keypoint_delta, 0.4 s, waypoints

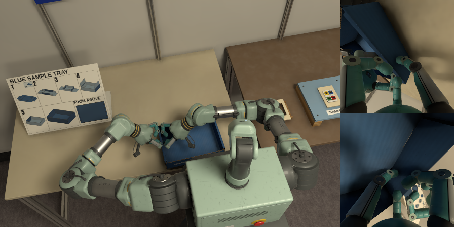R -133 1298 696, -69 71 -13, -70 -70 -14, 13, tips 0 -6 149, 16 9 108, -17 9 108. L -156 1278 690, 55 83 11, -81 56 -16, 13, tips 0 5 149, 16 -9 108, -17 -9 108. Base. Camera 1335, -7 84 55, 100 8 0

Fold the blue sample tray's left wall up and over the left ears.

R488508496495496498502501500t500506498i500500500m500500500 L506505502507495499500500497t500492497i500500500m500500501 B500500500
